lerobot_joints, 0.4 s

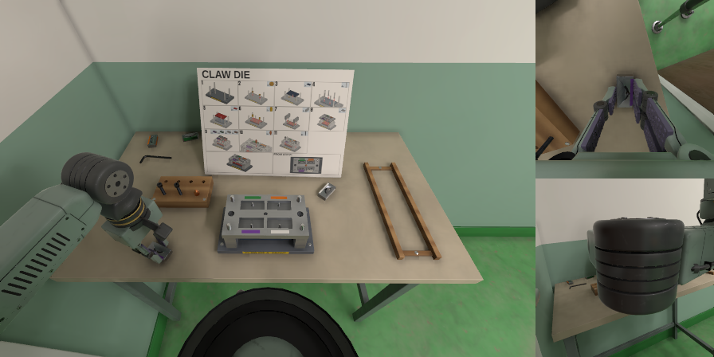R joints -113 91 84 132 85 94 93, 469 259 28, 0 0 -100, -92 39 0, 26. Torso joints 618. Base. Head 0 49. Camera 234 0 545, 66 0 -76, 0 -100 0
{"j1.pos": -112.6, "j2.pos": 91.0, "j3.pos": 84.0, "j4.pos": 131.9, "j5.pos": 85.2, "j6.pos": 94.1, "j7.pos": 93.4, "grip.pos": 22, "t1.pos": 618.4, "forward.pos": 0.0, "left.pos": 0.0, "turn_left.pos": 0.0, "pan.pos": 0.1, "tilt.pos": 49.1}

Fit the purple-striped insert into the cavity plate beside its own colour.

{"j1.pos": -112.5, "j2.pos": 91.4, "j3.pos": 83.1, "j4.pos": 131.8, "j5.pos": 84.3, "j6.pos": 94.4, "j7.pos": 93.4, "grip.pos": 13, "t1.pos": 618.5, "forward.pos": 0.1, "left.pos": 0.0, "turn_left.pos": 0.0, "pan.pos": 0.1, "tilt.pos": 49.1}
